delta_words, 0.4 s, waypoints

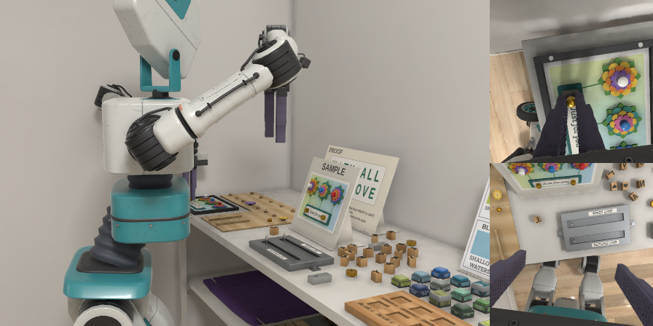R 80 144 1433, 0 100 0, 16 0 -99, 128. L -204 425 1944, 0 100 0, 90 0 43, 13. Base. Camera 448, 0 15 99, 100 0 0

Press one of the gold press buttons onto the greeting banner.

L down 4 close 13 B500500500
